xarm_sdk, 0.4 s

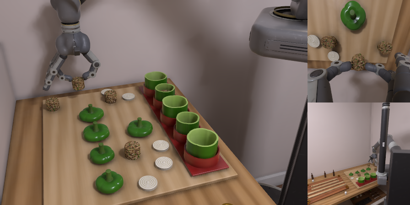R 722 230 95, 1 1 -100, 74 67 2, 34, tips 0 -31 158, 30 107 170, 0 27 160, -30 101 174. Base. Camera 62 1021 569, 36 -79 -50, -91 -41 -1
arm.set_servo_cartesian([722.2, 230.4, 94.6, 179.0, 0.1, 132.2])
arm.set_gripper_position(191)
arm.move_thumb(0.0, -30.8, 158.2)
arm.move_index(30.3, 107.4, 170.2)
arm.move_middle(0.0, 26.8, 160.1)
arm.move_ring(-30.3, 101.2, 173.6)
base.move(0.0, 0.0, 0.0)

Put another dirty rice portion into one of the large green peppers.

arm.set_servo_cartesian([640.8, 179.2, 116.8, 180.2, 0.1, 133.1])
arm.set_gripper_position(110)
arm.move_thumb(0.0, -27.8, 156.9)
arm.move_index(30.3, 103.5, 172.7)
arm.move_middle(0.0, 22.4, 157.9)
arm.move_ring(-30.3, 100.9, 173.4)
base.move(0.3, 0.0, 0.0)
